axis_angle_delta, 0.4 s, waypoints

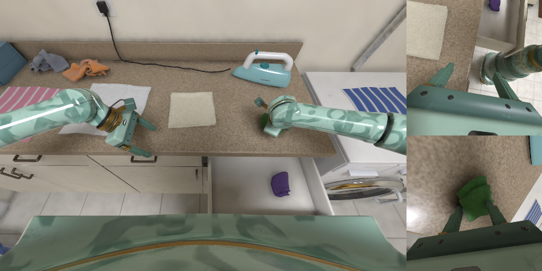R 481 -282 934, 41 -28 -87, 71 -50 50, 55. L 373 177 997, 0 -57 -82, -100 1 -1, 89. Base. Head 0 58. Camera 105 0 1460, 53 0 -85, 0 -100 0

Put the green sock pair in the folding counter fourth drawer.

right position: 0.1 0.0 -0.4; rotation: 0.05 0.61 -0.79 0.6; gripper: 4.6
left position: 0.0 0.0 0.1; rotation: 1.00 -0.07 0.07 0.2
base: 0.0 0.0 0.0
head: -0.4 -0.1
